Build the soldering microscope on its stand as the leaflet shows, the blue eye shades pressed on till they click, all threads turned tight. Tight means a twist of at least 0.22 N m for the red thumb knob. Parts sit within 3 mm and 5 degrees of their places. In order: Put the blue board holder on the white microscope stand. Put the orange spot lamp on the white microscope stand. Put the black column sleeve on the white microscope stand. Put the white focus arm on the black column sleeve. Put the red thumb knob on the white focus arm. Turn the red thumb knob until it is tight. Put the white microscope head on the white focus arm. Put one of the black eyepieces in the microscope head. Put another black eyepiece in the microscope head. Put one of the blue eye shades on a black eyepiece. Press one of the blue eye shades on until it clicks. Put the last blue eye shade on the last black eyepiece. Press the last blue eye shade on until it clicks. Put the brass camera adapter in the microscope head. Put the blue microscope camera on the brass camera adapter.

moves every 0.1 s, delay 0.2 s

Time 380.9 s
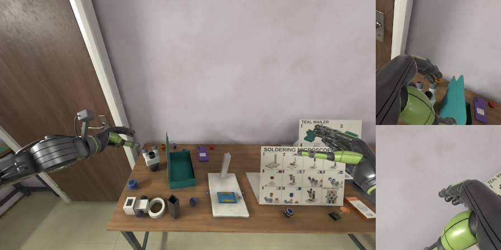C532 R594561323445518582575469558096t515488623i521606624m504606625r487607622l472604602e602622223 L446577346568557545555501416067t515495625i524412626m506412625r490460565l479461559e368559257 E506532

hold
hold
hold
hold
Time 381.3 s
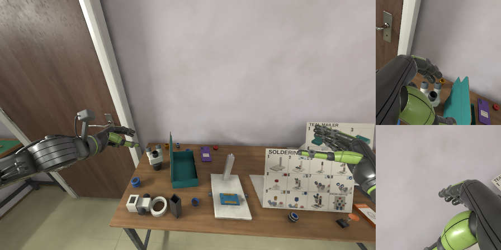C532 R594561323445518582575468558096t515488623i521606624m504606625r487607622l472604602e603622224 L446577346568557545555501416067t515495625i524412626m506412625r490460565l479461559e369559255 E506532

hold
E499501
E483509
E455526
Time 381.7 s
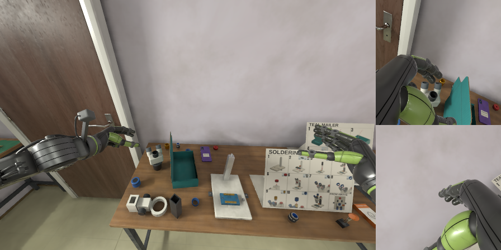C532 R594560323445518582575468558096t515488623i521606624m504606625r487607622l472604602e603622224 L446577346568557545555500416067t515495625i524412626m506412625r490460565l479461559e369559255 E506532

E422545
E398559
E392562
E406554
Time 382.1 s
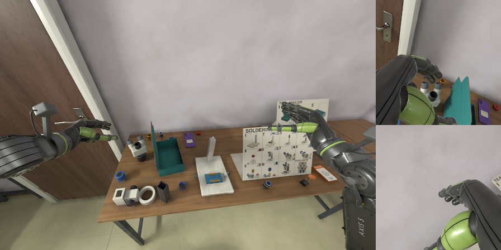C538 R578558337433518572565468569096t515488623i521606624m504606625r487607622l472604602e602620241 L428575337560557555567500426067t515495625i524412626m506412625r490460565l479461559e366557235 E497538

E438536
hold
hold
hold
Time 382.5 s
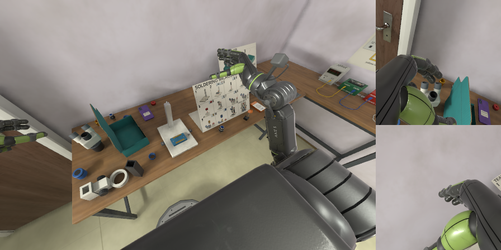C551 R527553362410518539532468589096t515488623i521606624m504606625r487607622l472604602e588615284 L390570301533557575592500460067t515495625i524412626m506412625r490460565l479461559e375552182 E473551

hold
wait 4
Ri501500500m501500500r500484501l500495502
Ri502500500r500456492l502471507
Ri502500500m502500500r502439465l506443491
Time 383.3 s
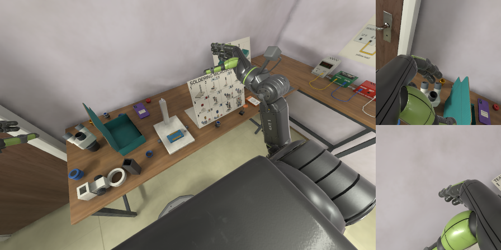C553 R521553363408518535528468591096t515488623i521606624m504606625r487607622l472604602e586615288 L387570296529557576593500464067t515495625i524412626m506412625r490460565l479461559e377551177 E471553

Rr503455448l507443463
Rl504470455
Rl500494469
Rl500500491
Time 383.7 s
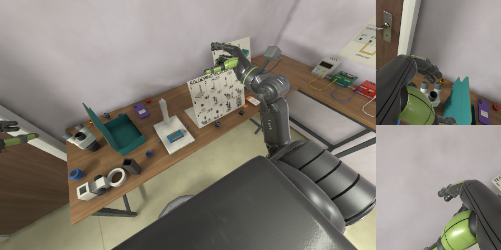C553 R521553363408518535528468591096t515488623i523605624m506606625r489542587l478544592e586615288 L387570296529557576593500464067t515495625i524412626m506412625r490460565l479461559e377551177 E471553

Rr500501496l501501496
R500499500500500501500
R499499501498499505500r500500498l501500498e499501498
R498499502495497512500r500500499l500500499e498503496
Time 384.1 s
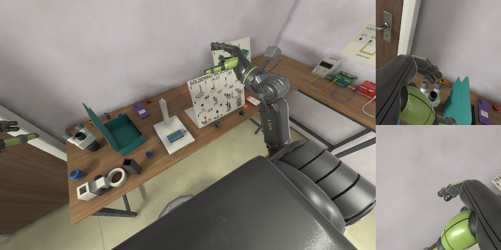C553 R521553363408518535528468591096t515488623i523606624m506606625r490539570l478538562e586615288 L387570296530557576593500464067t515495625i524412626m506412625r490460565l479461559e377551177 E471553

R498500504492496519500e496505494
R499501507489495525500e494507492
R500501509487494531500e492508490
R502503511484493537500e491509488
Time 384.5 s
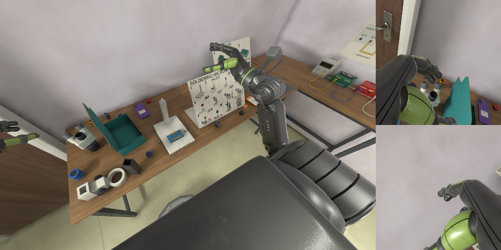C553 R520552364405505531529480593096t515488623i523606624m506606625r490540566l479539559e584616286 L387570296530557576593500464067t515495625i524412626m506412625r490460565l479461559e377551177 E471553

R506507513482492542500e490509486
R511511516480492546500e488510484
R517517517479492548500e487510483
R521525518479493551500e487510482
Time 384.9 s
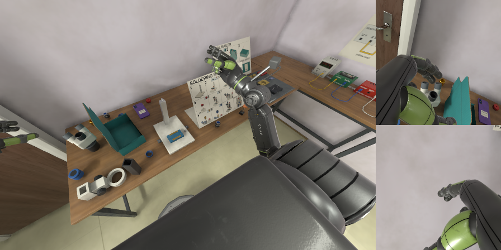C553 R521553369412459525519517597096t515488623i523606624m506606625r490540566l479539559e581620281 L387570296529557576593500464067t515495625i524412626m506412625r490460565l479461559e377551177 E471553

R524532517479494551500e487509481
R526539515481495551500e486509481
R527546512482496551500
R526551508484498548500e486507481
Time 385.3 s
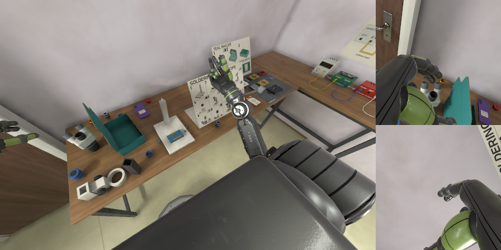C553 R530560377452420535488546588096t515488623i523606624m506606625r490540566l479539559e575624274 L387570296530557576593500464067t515495625i524412626m506412625r490460565l479461559e377551177 E471553

R524552504487500545500e487505483
R521551500490501540500e487505484
R517547496492502535500e488504486
R514541494493502529500e490503488
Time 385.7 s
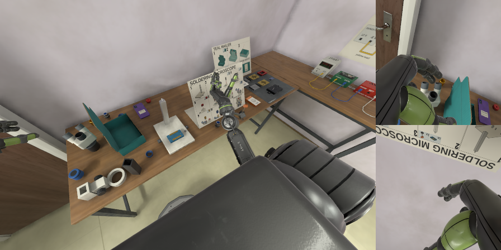C553 R545585382521421557445539574096t515488623i523606624m506606625r490540566l479539559e570627266 L387570296529557576593501464067t515495625i524412626m506412625r490460565l479461559e377551177 E471553

R510533494495502523500
R507523495497503516500
R505514497499502509500
hold
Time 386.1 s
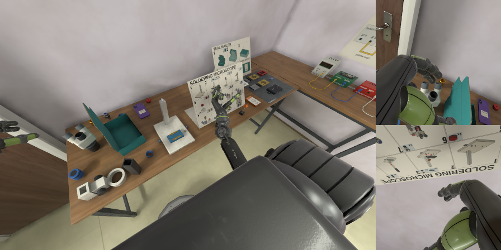C553 R553604380554444563434518573096t515488623i523606624m506606625r490540566l479539559e566628260 L387570296530557576593500464067t515495625i524412626m506412625r490460565l479461559e377551177 E471553

R501500500
hold
hold
hold
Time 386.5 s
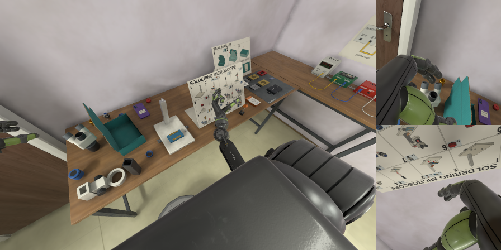C553 R554608379559449562434514574096t515488623i523606624m506606625r490540566l479539559e566628260 L387570296530557576593500464067t515495625i524412626m506412625r490460565l479461559e377551177 E471553

hold
hold
R502499499
hold
R501499500
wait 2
R502500500500500502500
R504500502500500505500
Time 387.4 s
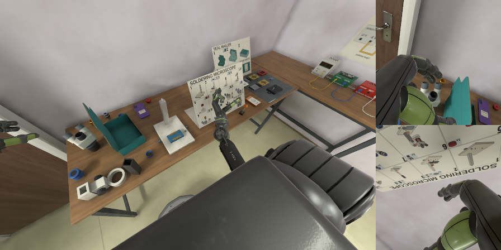C553 R554608379559449562434514574096t515488623i523606624m506606625r490540566l479539559e566628259 L387570296530557576593500464067t515495625i524412626m506412625r490460565l479461559e377551177 E471553

R507500504501501509500
R510502507502502515500e499500509
R513503509503502520500e500500512
R516504511504502525500e498500514
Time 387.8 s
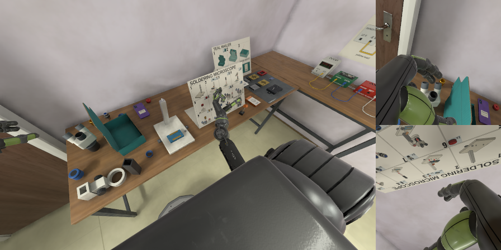C553 R556608380563453562434508575096t515488623i523606624m506606625r490540566l479539559e565628260 L387570296530557576593500464067t515495625i524412626m506412625r490460565l479461559e377551178 E471553

R518505512506503529500e497500516
R520507513507504533500e496500518
R521509514509504536500e496499520
R522509515512506539500e496498523
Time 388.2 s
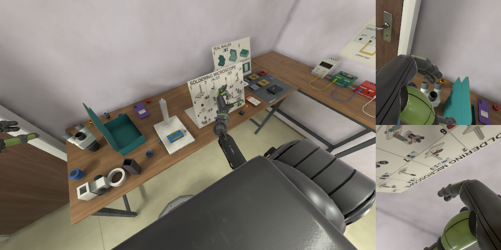C553 R562610384577472557437484576096t515488623i523606624m506606625r490540566l479539559e564628267 L387570296530557576593500464067t515495625i524412626m506412625r490460565l479461559e377551177 E471553

R523510515513507541500e495497524
R522512514515508542500e494496524
R521512513518510543500e495495526
R520512512519513543500e495494527
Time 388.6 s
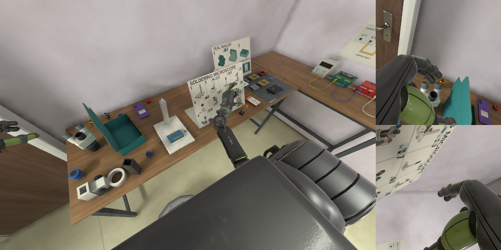C553 R573617391586516548471438573096t515488623i523606624m506606625r490540566l479539559e563627276 L387570296530557576593500464067t515495625i524412626m506412625r490460565l479461559e377551177 E471553

R519511510520515542500e495493527
R518510508522517540500e495491527
R516510506523519538500e495490526
R514509504523521536500e495489525
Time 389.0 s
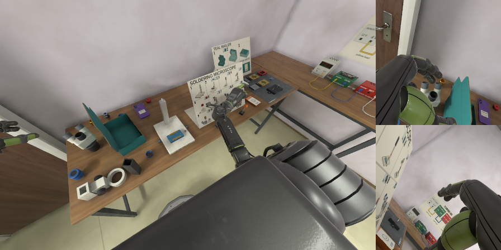C553 R581624396571555544532419550096t515488623i523606624m506606625r490540566l479539559e561625288 L387570296530557576593500464067t515495625i524412626m506412625r490460565l479461559e377551177 E471553

R513508502522522533500e496489525
R511507500520523529500e497488523
R509505498519524526500e497488522
R507504497517523522500e497488520
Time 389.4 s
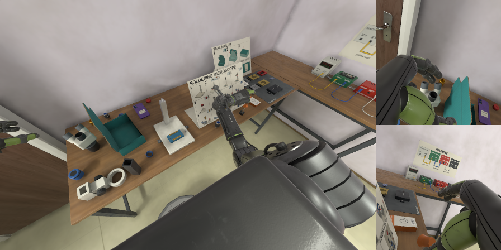C553 R587630398550572548580441505096t515488623i523606624m506606625r490540566l479539559e559620299 L387570296530557576593500464067t515495625i524412626m506412625r490460565l479461559e377551177 E471553

R505503495514522519500e497489518
R504502494512521516500e498489516
R502502494511519514500e498490514
R501500495508516511500e498491511
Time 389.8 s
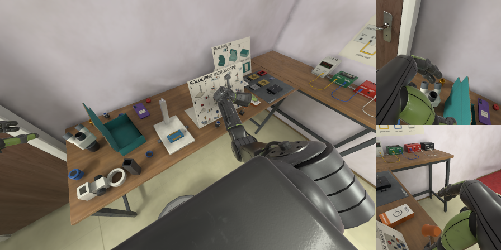C553 R589632397543574552589475462096t515488623i523606624m506606625r490540566l479539559e558615307 L387570296530557576593500464067t515495625i524412626m506412625r490460565l479461559e377551177 E471553

R501499496506513508500e499493509
R501499496504510505500e500495506
R501500497502506503500e500497504
R501499498501502502500
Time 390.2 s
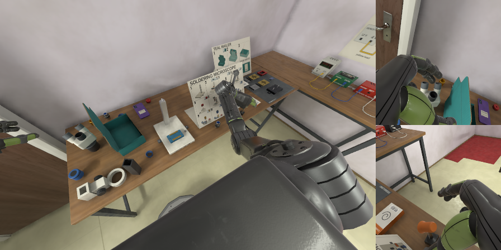C553 R590633395544574551579496438096t515488623i523606624m506606625r490540566l479539559e557611312 L387570296530557576593500464067t515495625i524412626m506412625r490460565l479461559e377551177 E471553

hold
R500499499500500500500
hold
hold
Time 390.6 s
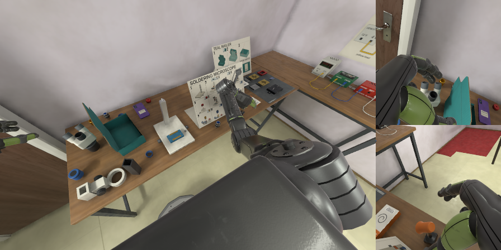C553 R590633394544574550575500434096t515488623i523606624m506606625r490540566l479539559e557611313 L387570296530557576593500464067t515495625i524412626m506412625r490460565l479461559e377551177 E471553

hold
R506509503500501500500t500505501i500492501m500495500
R511519507500502500500
R513523509500503500500t500505501i500493500m500495500
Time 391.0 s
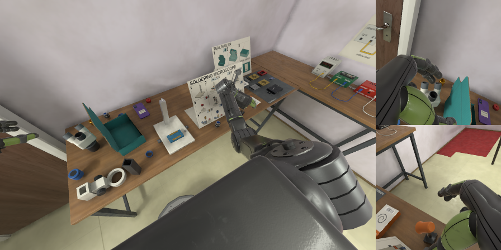C553 R590633394544574550575500434096t515488623i523605624m506606625r490540566l479539559e557611313 L387570296529557576593500464067t515495625i524412626m506412625r490460565l479461559e377551177 E471553

R513522509t500506500i501495500m500495500
R510519508500501500500t500506500i501495500m500495500
R507514506t500505500i500494500m500495500
R504507502t500506500i500494500m500495500
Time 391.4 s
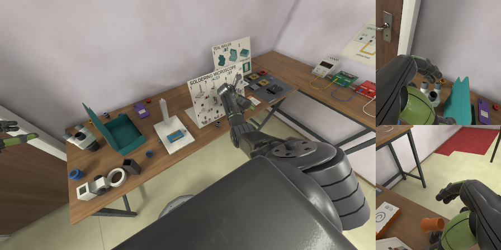C553 R595644398546574548573499431085t515496624i524594625m506599625r490540566l479539559e556607316 L387570296529557576593500464067t515495625i524412626m506412625r490460565l479461559e377551177 E471553

Rt500506500i500494500m500495500
Rt500506500i500494500m500495500
Rt500505500i500494500m500495500
Rt500505500i500495500m500495500
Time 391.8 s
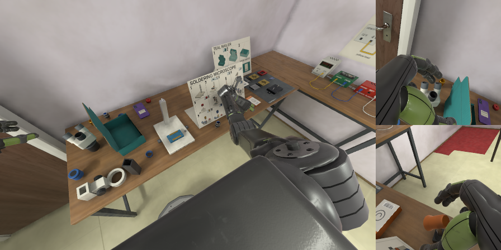C553 R597647399546574548573499431071t515504624i524587625m506592625r490540566l479539559e556605318 L387570296530557576593500464067t515495625i524412626m506412625r490460565l479461559e377551177 E471553

Rt500505500i500495500m500495500
Rt500505500i500495500m500495500
Rt500505500i500495500m500495500
Rt500504500i500495500m500495500
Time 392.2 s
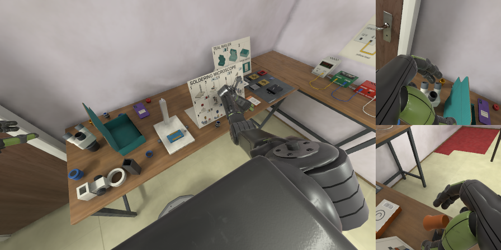C553 R596647399546574548573499431058t515510624i524580625m506586625r490540566l479539559e556605318 L387570296529557576593500464067t515495625i524412626m506412625r490460565l479461559e377551177 E471553

Rt500504500i500495500m500495500
Rt500504500i500495500m500495500
Rt500504500i500495500m500495500
Rt500504500i500495500m500495500
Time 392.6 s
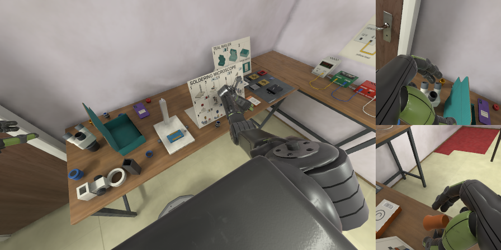C553 R596647399546574548573499431046t515515624i524573625m506579625r490540566l479539559e556605318 L387570296529557576593500464067t515495625i524412626m506412625r490460565l479461559e377551177 E471553

Rt500504500i500495500m500495500
Rt500504500i500495500m500495500
Rt500504500i500495500m500495500
Rt500504500i500495500m500495500
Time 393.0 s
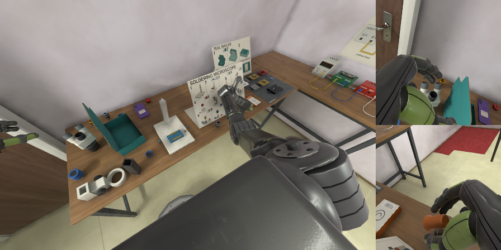C553 R596647399546574548573499431035t515520624i524567625m506573625r490540566l479539559e556605318 L387570296530557576593500464067t515495625i524412626m506412625r490460565l479461559e377551177 E471553

Rt500504500i500495500m500495500
Rt500504500i500495500m500495500
Rt500505500i500495500m500495500
Rt500505500i500499500m500495500
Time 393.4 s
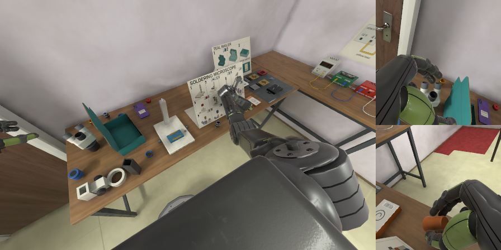C553 R596647399546574548573499431025t515524624i524562625m506567625r490540566l479539559e556605318 L387570296530557576593500464067t515495625i524412626m506412625r490460565l479461559e377551177 E471553

Rt500499500m500495500
Rt500499500m500495500
Rt500506499i499495499m500499499
Rt500511498i499495499m500500499r500500497l500500498
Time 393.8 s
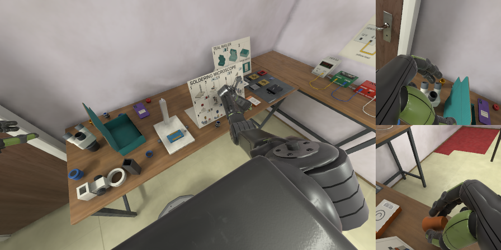C553 R596647399546574548573499431020t515525625i524560626m506561626r490540566l479539559e556605318 L387570296529557576593500464067t515495625i524412626m506412625r490460565l479461559e377551177 E471553

Rt500509498
Rt500508498m500498498r500500497l501500497
Ri499494498m500497498r500500497
Rm500497499r500500497l501501498
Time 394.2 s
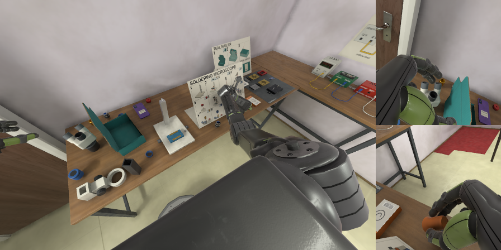C553 R596647399546574548573499431018t515527624i524560626m506562626r490540564l479539557e556605318 L387570296529557576593500464067t515495625i524412626m506412625r490460565l479461559e377551177 E471553

Rr500500497l500500498
R500497499r500501498l500500498
R499488499500498500500t501508498r500501498l500501498
R495479497500495500500
R486480491500487500500r499501498l500501499
